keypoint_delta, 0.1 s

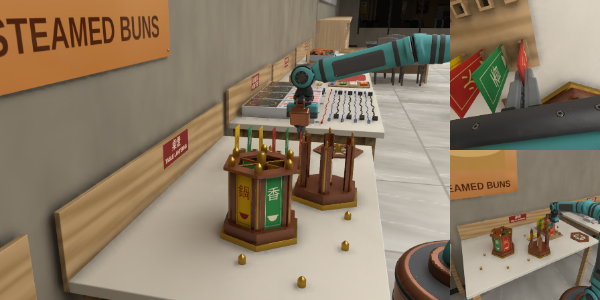R 285 442 1618, 0 100 0, 96 0 -27, 2. Camera 580, 0 29 96, 100 0 0

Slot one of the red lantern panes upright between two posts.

R500463499504499499495499501
